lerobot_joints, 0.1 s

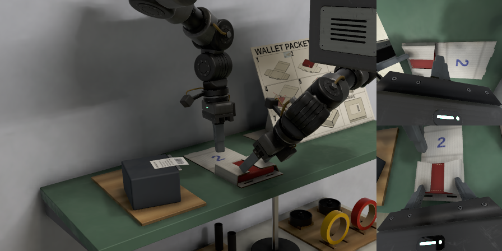R joints 46 2 -108 101 -5 -92 105, 390 77 40, 68 13 -72, 18 -98 0, 75. L joints 84 9 -120 85 -63 4 59, 484 117 63, -12 4 -99, 95 -29 -13, 0. Torso joints 813. Camera -484 818 505, 81 -51 -30, -55 -84 -5
{"right_j1.pos": 46.1, "right_j2.pos": 1.8, "right_j3.pos": -108.0, "right_j4.pos": 101.5, "right_j5.pos": -5.0, "right_j6.pos": -91.9, "right_j7.pos": 105.5, "right_grip.pos": 68, "left_j1.pos": 84.5, "left_j2.pos": 9.1, "left_j3.pos": -119.7, "left_j4.pos": 84.7, "left_j5.pos": -62.8, "left_j6.pos": 3.8, "left_j7.pos": 59.1, "left_grip.pos": 0, "t1.pos": 812.9}

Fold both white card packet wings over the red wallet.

{"right_j1.pos": 45.5, "right_j2.pos": 2.2, "right_j3.pos": -107.5, "right_j4.pos": 100.9, "right_j5.pos": -5.4, "right_j6.pos": -90.7, "right_j7.pos": 104.7, "right_grip.pos": 68, "left_j1.pos": 85.0, "left_j2.pos": 8.1, "left_j3.pos": -120.1, "left_j4.pos": 81.7, "left_j5.pos": -59.2, "left_j6.pos": -1.3, "left_j7.pos": 63.6, "left_grip.pos": 0, "t1.pos": 811.2}
